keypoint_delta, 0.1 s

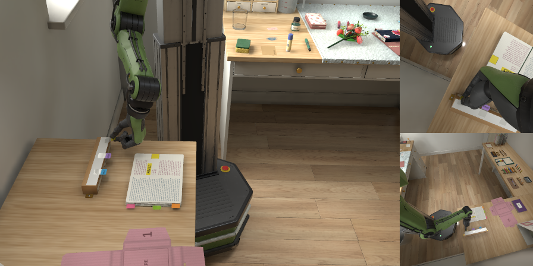R -234 778 1011, -83 54 14, 53 84 -10, 0, tips 15 40 124, 17 52 125, 6 44 74, -10 40 66. Base. Camera 827, 2 60 80, 100 -3 0

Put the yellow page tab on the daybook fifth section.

R513481507501505484501504486t501510497i501495497m500500497r500500497 B500500500
